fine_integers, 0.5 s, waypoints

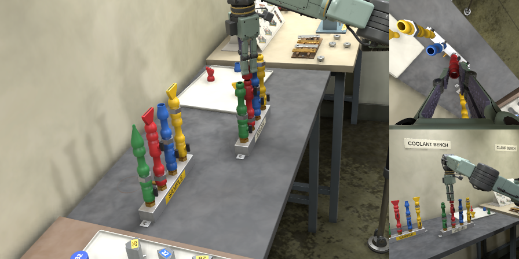R 619 207 222, 0 0 -100, -47 88 0, 20. Base. Camera 540 1376 717, 18 -84 -50, -98 -14 -12
61914,20701,22169,7682,-30459,-2,2028,0,0,0

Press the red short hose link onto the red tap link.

61973,20593,20702,7699,-30477,46,39,-8,-1,0
